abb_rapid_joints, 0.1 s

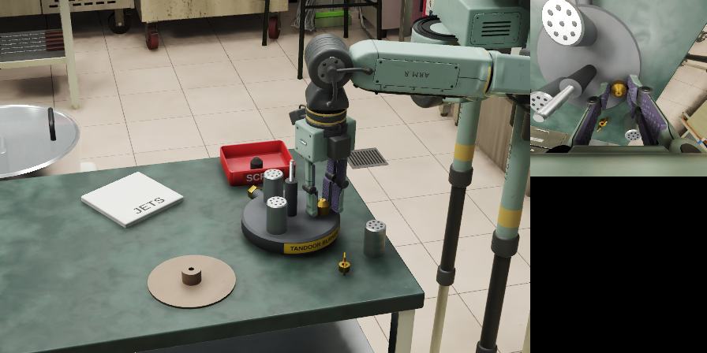R joints -105 111 78 105 66 96 61, 528 342 54, 0 0 -100, -90 -43 0, 29. Torso joints 547. Base. Camera 784 1562 803, -11 -86 -49, -99 13 0
MoveAbsJ [-105.5,110.9,77.6,105.3,66.4,95.6,60.9], vmax, fine, tool0;
g_MoveTo 29.1;
Set_torso [546.6];
Set_base [0.0,0.0,0.0];

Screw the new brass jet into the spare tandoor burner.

MoveAbsJ [-105.5,110.9,77.5,105.3,66.4,95.7,33.4], vmax, fine, tool0;
Set_torso [545.8];
